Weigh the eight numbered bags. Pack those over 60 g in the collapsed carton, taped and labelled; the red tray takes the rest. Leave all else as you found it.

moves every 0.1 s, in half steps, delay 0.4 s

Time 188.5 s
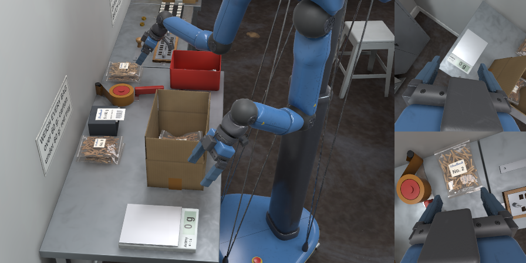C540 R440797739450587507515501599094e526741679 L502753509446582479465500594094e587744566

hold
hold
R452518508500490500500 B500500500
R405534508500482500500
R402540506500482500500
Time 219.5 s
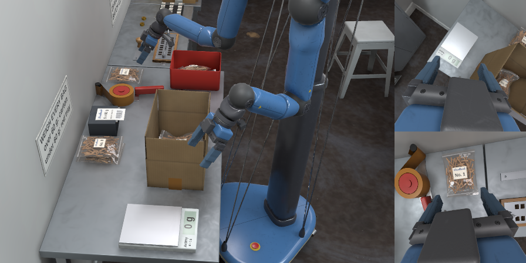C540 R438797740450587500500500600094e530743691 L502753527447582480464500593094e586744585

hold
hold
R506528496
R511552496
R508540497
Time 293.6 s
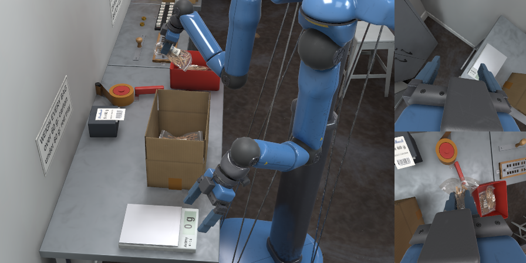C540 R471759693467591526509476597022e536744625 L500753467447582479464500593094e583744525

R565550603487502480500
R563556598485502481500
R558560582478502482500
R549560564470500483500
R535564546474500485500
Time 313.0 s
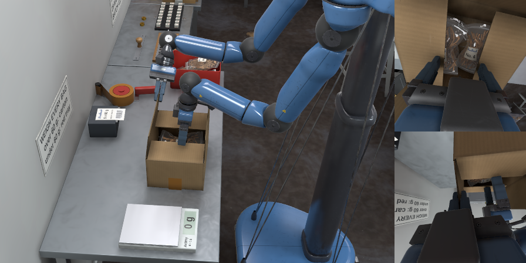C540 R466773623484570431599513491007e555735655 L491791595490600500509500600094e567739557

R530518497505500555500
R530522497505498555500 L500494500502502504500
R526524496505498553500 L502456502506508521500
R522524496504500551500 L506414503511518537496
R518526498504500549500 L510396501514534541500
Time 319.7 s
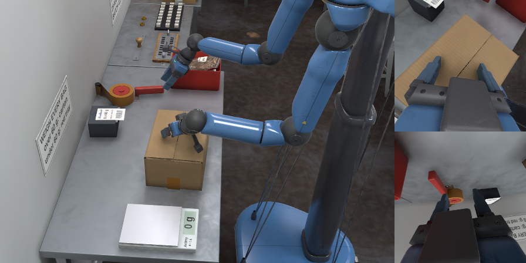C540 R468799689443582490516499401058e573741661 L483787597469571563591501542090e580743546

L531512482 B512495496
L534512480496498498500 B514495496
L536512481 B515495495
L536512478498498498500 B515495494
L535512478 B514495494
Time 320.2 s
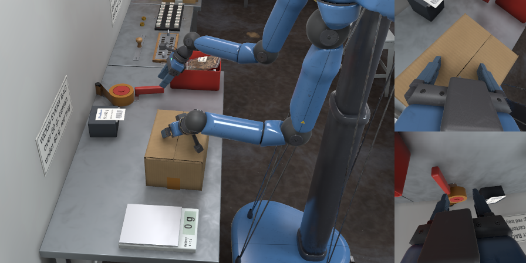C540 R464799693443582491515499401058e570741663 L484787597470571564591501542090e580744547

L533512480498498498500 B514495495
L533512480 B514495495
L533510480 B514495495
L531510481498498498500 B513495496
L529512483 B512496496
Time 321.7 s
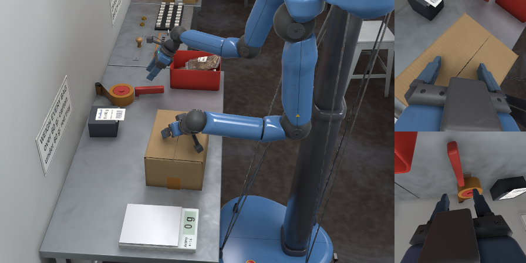C540 R451799707443582493510499401058e554741672 L484788597470571564591500542090e581743553

R500540500
R500512500 L508512496496502496500
hold
hold
hold
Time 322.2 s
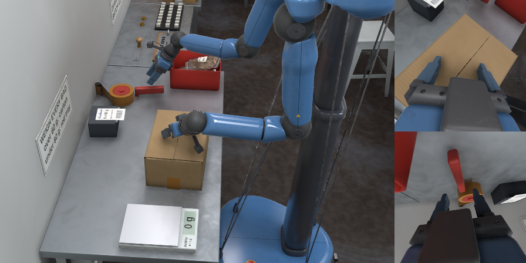C540 R451806706443582493510499401058e553741673 L484787597470570564591500542090e581743553

hold
R498500498
R498500496
hold
hold
hold
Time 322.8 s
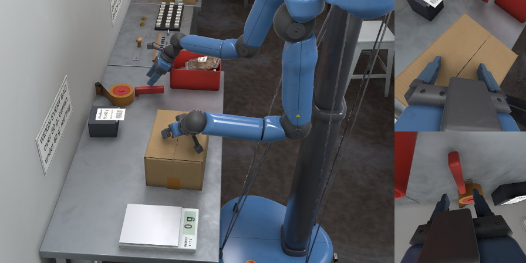C540 R451807707443582493510499401058e553741673 L484788597470571564591500542090e581743553

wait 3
R484526496500498500494
R466552493
R458562491500498500500
R462560491500496500500
R470548493500498500492
R478534497
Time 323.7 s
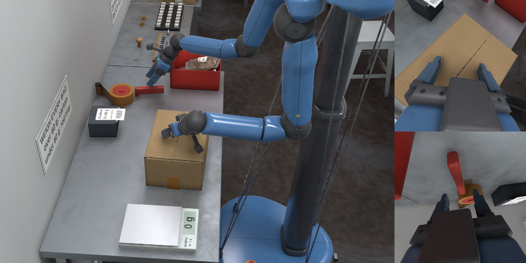C540 R449809706443582493511499401058e551741673 L484788597470571564591500542090e581743553

R488516498
R496504498
hold
R500498498500500500460
R500498500500500500460
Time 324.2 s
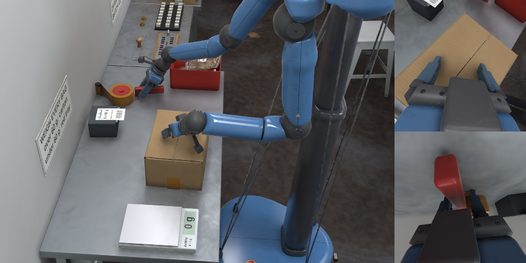C540 R440823704443582492513499401044e535734680 L484788597470571564591500542090e581743553

R500500500500500500470
hold
R500498498
R500486498
R498470498
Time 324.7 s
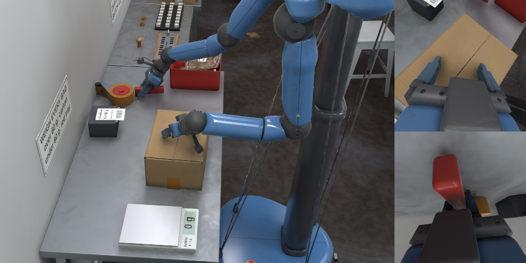C540 R440824704443582492513499401026e534733680 L484788597470571564591500542090e581743553

R496446500
R500428500
R500420500
R500428498
R498454498
hold
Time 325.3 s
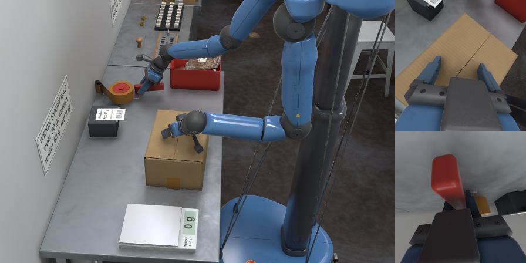C540 R440818704444583492513499401026e538736678 L484788597471571564591500542090e581743553

R498496500500500502500
hold
R500490504504496504500
R507466526528474513500
R516438553551450522500
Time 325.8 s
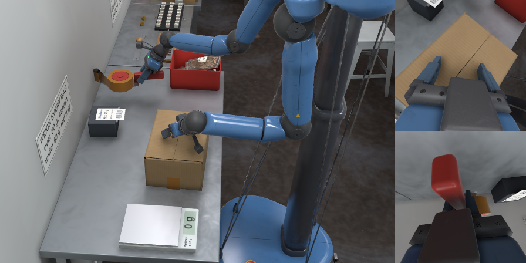C540 R440804704444583492513499401026e543738676 L484788597470571564591500542090e581743553

R522424563561440526500
R522422565565440526500
R520424563565440526500
R520424563565440526500
R520424561565440526500
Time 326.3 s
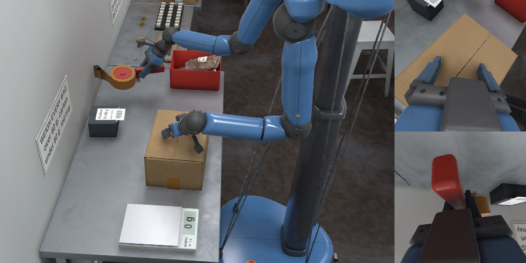C540 R442798710439579497532521407026e548739675 L484788597471571564591500542090e581743553

R520424559565440526500
R520422559563440526500
R520422559563440524500
R522424557565440524500
R522424555565440526500
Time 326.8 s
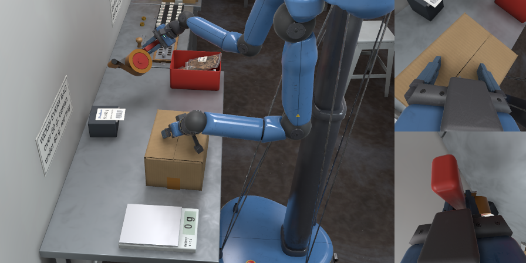C540 R448777728422563501559574468026e555741676 L484788597471571564591500542090e581743553

R524424555565438526500
R523430551559442524500
R515456530536464515500
R506484508
R500498496502500500500
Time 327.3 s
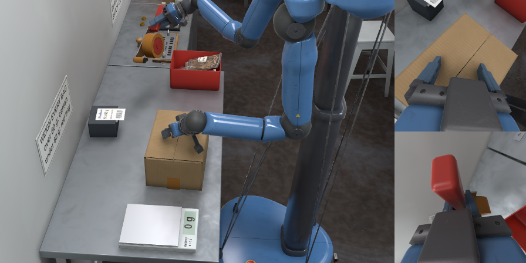C540 R454757744413548486536580548026e553738688 L484788597471571564591500542090e581743553

R498496496
R498496498498500500500
hold
hold
hold
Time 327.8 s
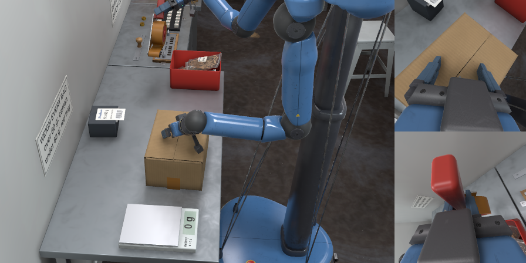C540 R457748751413544475511564576026e550733698 L484788597471571564591500542090e581743553

L506510498
L506510500 B500501500
L504510502 B499502500
L504510504 B498503500
L502510506 B498503500
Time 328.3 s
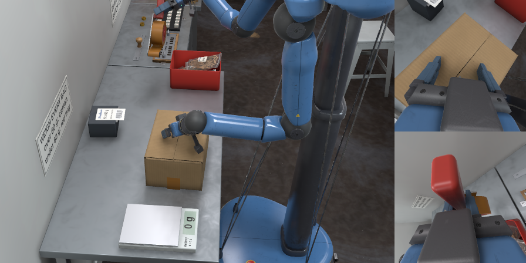C540 R457748751414544475511564576026e550733699 L484788597471571564591500542090e581743553

L502510506 B498503500
L502510508 B497504500
L500510510 B497505501
L500510512 B497506501
L500510512 B496507500
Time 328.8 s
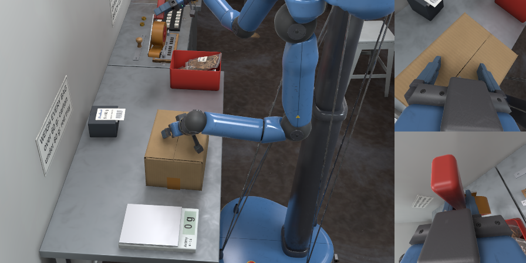C540 R458747750414544475511564576026e550733697 L484788597471571564591500542090e581743552

L498510514 B495507500
L498510516 B495507501
R502498498 L498510516 B495508501
L497510518 B495509500
L497510520 B494510500
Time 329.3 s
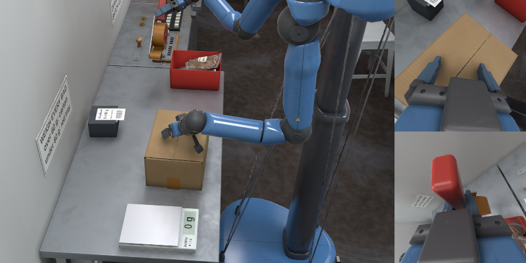C540 R459748746414544475511564576026e552733694 L484788597471571564591500542090e580743548

L495510520 B494510501
R500496498 L495510522 B494510501
L495510522 B494510501
L493510524 B493511501
L493510526 B492512501
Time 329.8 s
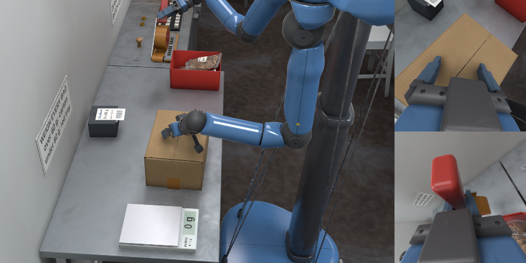C540 R462748741414544475511564576026e554733689 L484788597471571564591500542090e580744543

L493510526 B492513501
L493510526 B492513501
L493510526 B492513501
L493510526 B492513501
L493510528498502496500 B492513501
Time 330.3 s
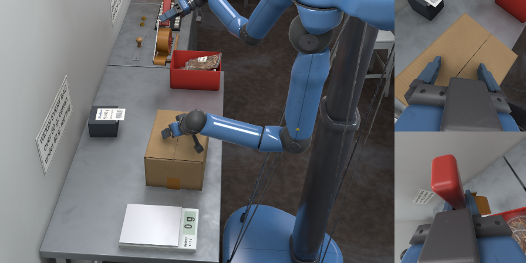C540 R464748734414544475510564576026e557733683 L484788597470571564591500542090e578744538

L493510528 B492514501
L491512530 B491514501
L491512530 B491514501
L491510530 B491514501
L493510530 B491515501
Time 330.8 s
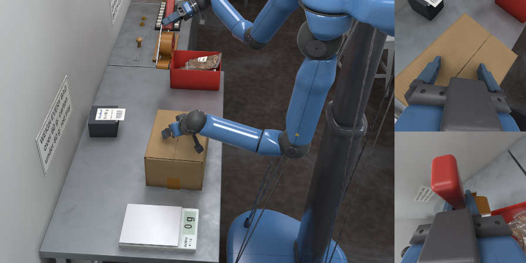C540 R468748726414544474510564576026e561733675 L484788597470571564591500542090e577744532

L491510530 B491515501
L493512530 B491515501
L493512530 B491514501
L491510530 B491514501
L493512530498502496500 B491515501
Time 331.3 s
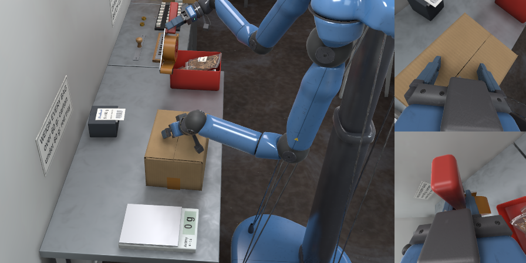C540 R472748717414544474510564576026e565733667 L484788597470571564591500542090e575744527

L493512530 B491515501
L493512530 B491515501
L493512530 B491514501
L492512530 B491514501
L493512528 B491514501
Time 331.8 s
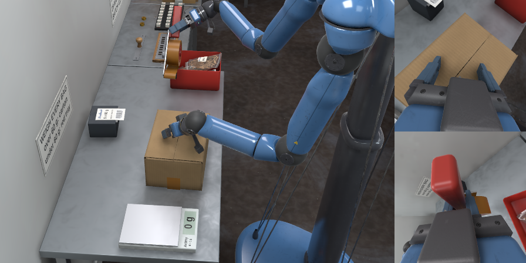C540 R476748709414544474509564576026e569733659 L484788596470571564591500542090e573742523

L493510528 B492514501
L495512528 B492513501
L495512526 B492513501
L493512526 B492513501
L495512526 B492513501
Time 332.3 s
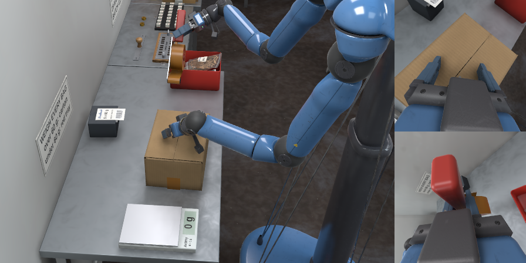C540 R480748700414544473509564576026e574733650 L484788596470571564591500542090e571740519

L495512524 B492512501
L495512524 B493512501
L497512522 B493512501
L497512522498502498500 B493511500
L497512520 B494510500
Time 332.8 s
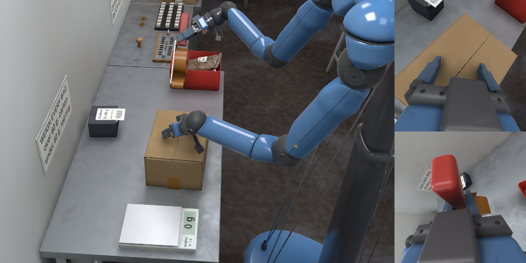C540 R484748692414544473509564576026e577733643 L484788596470571564590500543090e569738517

L497512520 B494510501
L497512520 B494510501
L497512516 B494509501
L499512514496500496500 B495508500
L499512514 B495507500
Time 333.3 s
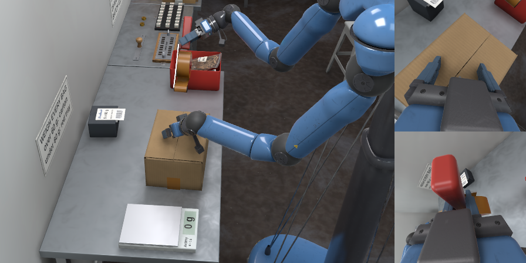C540 R487747685414544473509564576026e581733636 L484788596470570564591500542090e568735515

L501512512 B496507501
L501510512 B496507501
L501512510 B496506500
L501512508 B497505500
L503510508 B497505501
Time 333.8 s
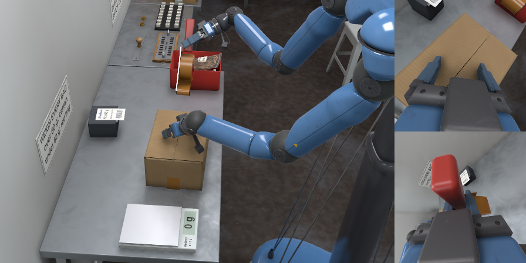C540 R489747681414544473508564576026e584733631 L484788596470571564591500543090e566732514

L504510506 B498504501
L504512504 B498503500
B499502500
L506512500 B499502500
L506512500
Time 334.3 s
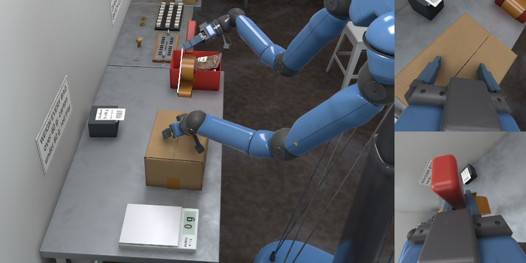C540 R491748677414544472508564576026e585733628 L484787596470571564590500543090e566729513

hold
L506512498498502498500
hold
hold
R499548508 L502504500498500500500
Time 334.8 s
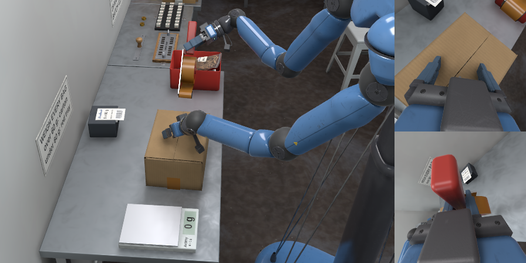C540 R491747676414544472508564576026e586733627 L484788596470571564590500543090e565728513

R497598514 L502508500
R496616504498502500500 L504512502498500498500
R497604490
R499566488
R500522494
L504510500
